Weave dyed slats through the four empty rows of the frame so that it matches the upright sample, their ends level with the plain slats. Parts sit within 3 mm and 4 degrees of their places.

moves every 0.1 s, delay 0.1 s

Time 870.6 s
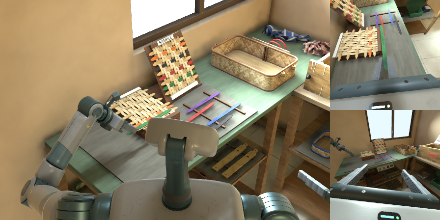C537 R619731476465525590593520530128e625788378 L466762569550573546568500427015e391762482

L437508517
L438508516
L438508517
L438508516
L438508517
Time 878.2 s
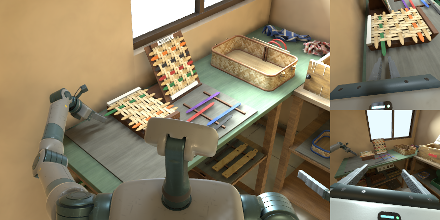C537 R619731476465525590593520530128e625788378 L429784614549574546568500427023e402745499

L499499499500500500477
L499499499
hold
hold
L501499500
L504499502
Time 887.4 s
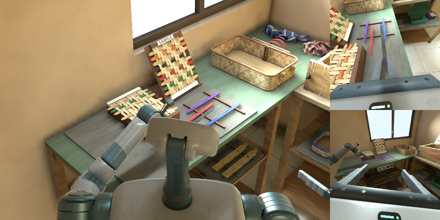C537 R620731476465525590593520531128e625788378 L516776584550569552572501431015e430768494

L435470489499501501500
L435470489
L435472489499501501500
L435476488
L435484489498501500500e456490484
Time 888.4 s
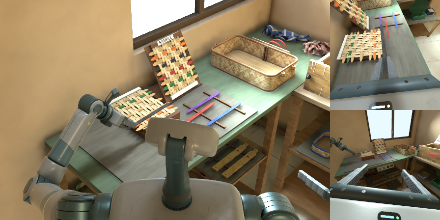C537 R619731476465525590593520531128e625788378 L465762576550572549570500429015e393761483

L437513488
L437512489499501501500
L437512489e469496470
L437512489499501501500e472495471
L441513489
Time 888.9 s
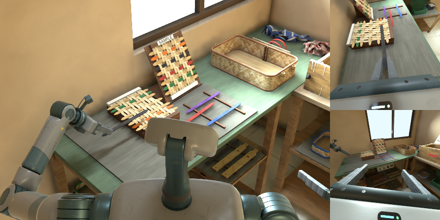C537 R619731476465525590593520531128e625788378 L440768571549573548569500428015e378759471

L447514491
L459516493
L470518495499500501500
L483519497
L492517499
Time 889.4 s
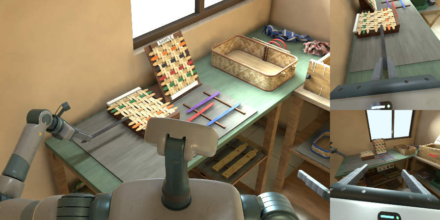C537 R619731476465525590593519530128e625788378 L420774568550573547568500427015e369758461

L498514500
L500510500
hold
L501502499
hold
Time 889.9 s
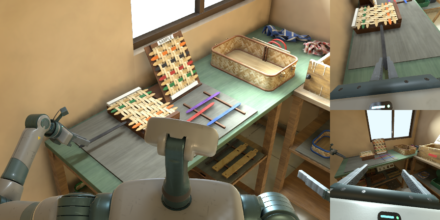C537 R619731476465525590593520530128e625788378 L418780569549574546569500427015e369760460

hold
hold
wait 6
L502500502501500500500
L504501504
L507502507
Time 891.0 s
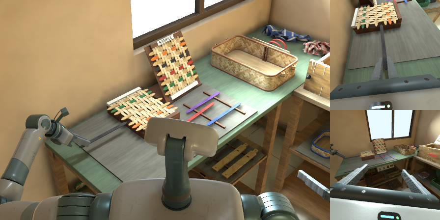C537 R619731476465525590593519530128e625788378 L419780569549574546569500427015e369760460

L508501508
L509500509
L509499508
L509497507
L508494506
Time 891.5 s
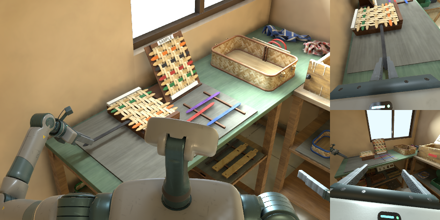C537 R619731476465525590593520530128e625788378 L422781572549574546568500427015e372761463

L508493506
L508493506
L509495507
L510496508
L512499510
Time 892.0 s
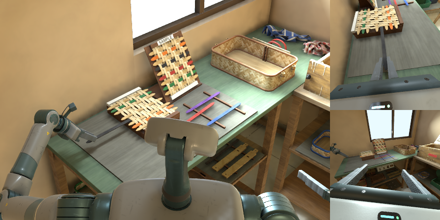C537 R619731476465525590593519530128e625788378 L425779575549574547569500427015e374760466

L514501512
L518502516
L523502520501500500500
L528501525e527503526
L532499529
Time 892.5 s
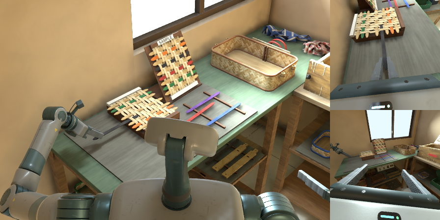C537 R619731476465525590593519530128e625788378 L432780582549573547568500427015e379760472

L534499531
L535498531
L535498531
L534498531
L531498528
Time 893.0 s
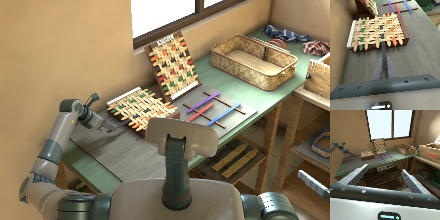C537 R619731476465525590593520530128e625788378 L446780594549573547568500427015e392760484

L527498524
L521498518
L515498513500500500500
L509498508
hold
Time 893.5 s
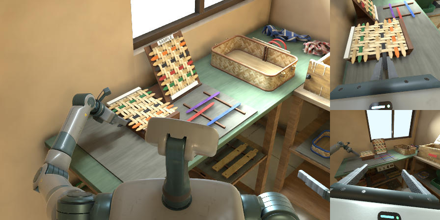C537 R619731476465525590593520530128e625788378 L455780603549574546568501427015e402757492

hold
hold
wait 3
L500498499501500500510
L500498499501500500508
hold
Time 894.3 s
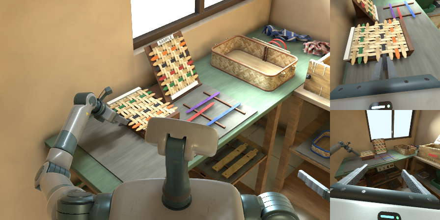C537 R619731476465525590593520530128e625788378 L456780604549574547568501427017e403756494

hold
L497501497
L493503493
L487506487
L480509480
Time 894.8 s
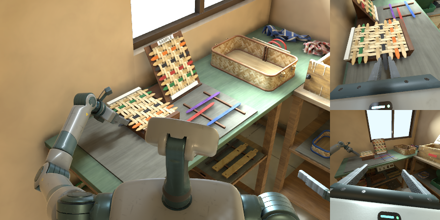C537 R620731476465525590593520530128e625788378 L455780603549573547568501427023e402756493

L476511478
L478510479e484512482
L484507485
L492504491
hold
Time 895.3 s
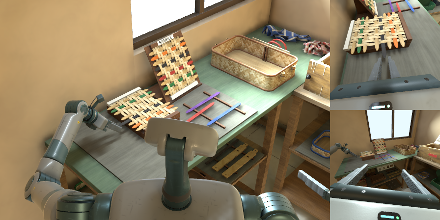C537 R619731476465525590593520530128e625788378 L448784596549573547568501427023e395761486

hold
L499500498499500500477
hold
hold
hold
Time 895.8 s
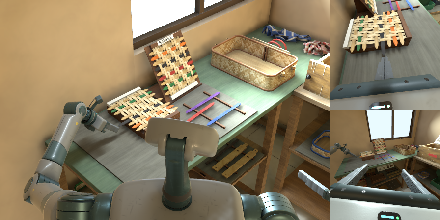C537 R619731476465525590593520530128e625788378 L447784595549574547568501427000e395761485

L501499501
L503498503
L507498506
L511498509
L514499511
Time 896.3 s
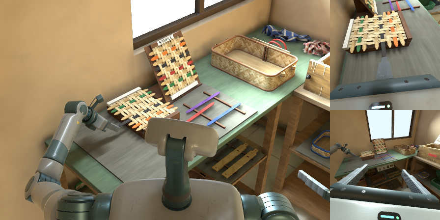C537 R619731476465525590593520530128e625788378 L448784596549574546568500427000e396761486

L515499513
L514499512
L511499510
L509498507
L506499505
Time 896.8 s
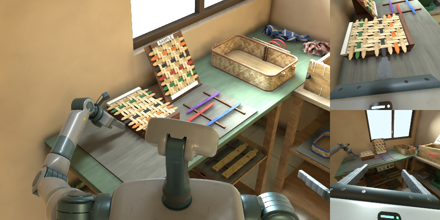C537 R619731476465525590593520530128e625788378 L454784601549574546568500427000e401759490

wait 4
L500498499
hold
hold
hold
L497497497
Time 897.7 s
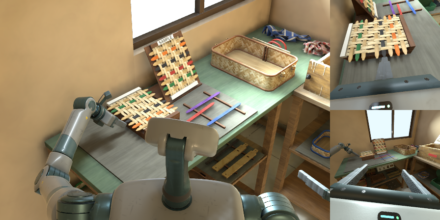C537 R619731476465525590593520530128e625788378 L455784602549574546568500427000e402758492

L495495495501500500510
L493491491501500500507
L493487489500499499500
L501480490500498499503
L513473494500496499515
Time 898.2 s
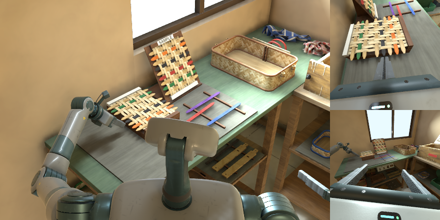C537 R619731476465525590593520530128e625788378 L453781600549573547569501427004e400759490

L530466500501495499500
L543461505501493499506e525492518
L551459509502492499500e533490523
L554457511502492499503e538487525
L555459511502492499500e540486525
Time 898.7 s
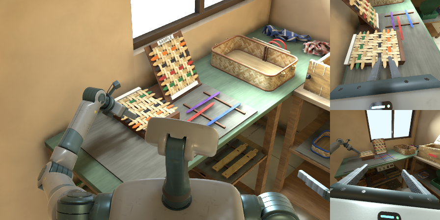C537 R619731476465525590593520530128e625788378 L467768601546572552575501433028e405756494

L556462511502492499500
L557473511502492498500
L558487512502492499500
L558504512502491498500
L558517512502491499500
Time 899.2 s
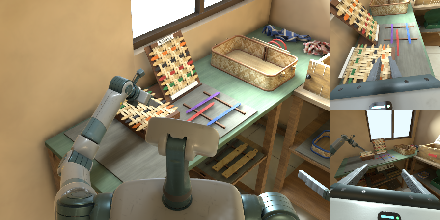C537 R620731476465525590593520530128e625788378 L489757606541570558582501442028e421751503

L558527512502491498500
L558531512502491499500
L557534512502492499500
L554534512502492499500e544500502
L546532511502494499500e532493504
